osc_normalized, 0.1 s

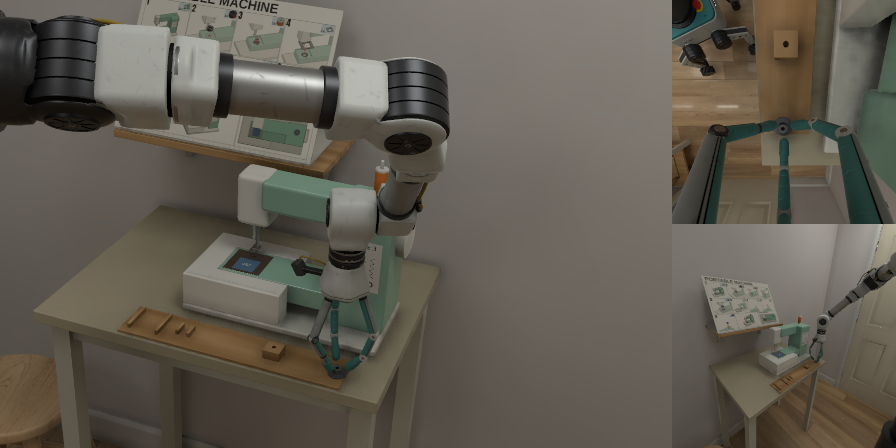R 285 -562 831, 0 0 -100, 61 -79 0, 24, tips 0 -19 199, 16 9 199, -16 9 200. Base. Camera -945 -427 1757, 88 -8 -47, -6 -100 6

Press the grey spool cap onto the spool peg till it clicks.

[-0.001, -0.002, -0.013, 0.000, 0.000, 0.000, 0.71, 0.000, 0.000, 0.000, 0.000, 0.000, 0.000, 0.000, 0.000, 0.000, 0.000, 0.000, 0.000]
